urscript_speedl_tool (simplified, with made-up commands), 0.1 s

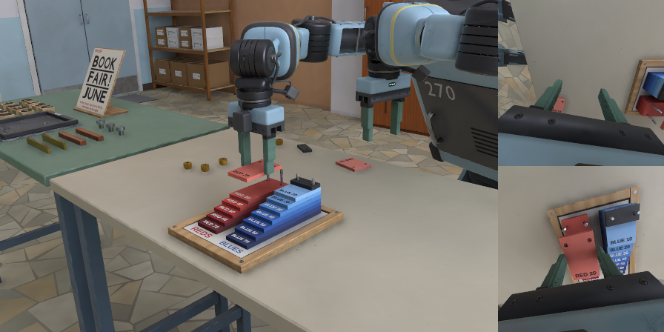R 2 326 929, 0 100 1, 68 1 -73, 55. L 273 299 1027, 0 100 0, -87 1 -50, 69. Base. Camera 434, -2 33 94, 100 5 0

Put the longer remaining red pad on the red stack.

right: speedl(in_tool([0.050, -0.001, 0.002, 0.00, 0.00, 0.00]), a=5)
right: rq_move(162)
left: speedl(in_tool([0.000, 0.000, 0.000, 0.00, 0.00, 0.00]), a=5)
left: rq_move(94)
set_base([0.000, 0.000, 0.00])
